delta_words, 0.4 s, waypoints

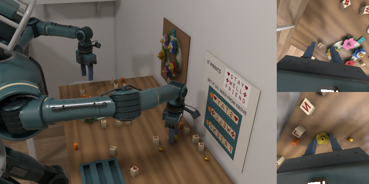R 146 739 992, 0 100 0, -34 0 -94, 42. L -240 651 1358, 0 100 0, 65 0 -76, 50. Base. Camera 753, 1 48 88, 100 -1 0

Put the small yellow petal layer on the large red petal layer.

R left 1 up 9 tipaway 0 close 5 L near 1 B500500500
